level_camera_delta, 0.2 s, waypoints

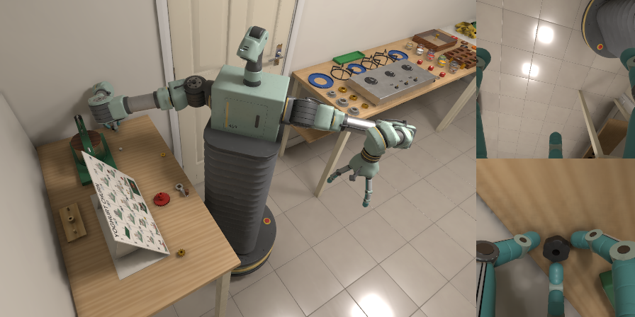R -577 1096 1198, -3 100 6, -47 4 -88, 40, tips 0 -28 147, 24 14 146, -24 15 147. L 476 827 660, 0 100 -1, -97 0 23, 142, tips 0 82 147, 71 -41 147, -71 -41 147. Base. Camera 1113, 5 73 68, 100 -7 0

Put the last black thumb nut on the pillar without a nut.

R500500500500500500474t500509500i493497500m507495500 L499500500501500500500 B499500500
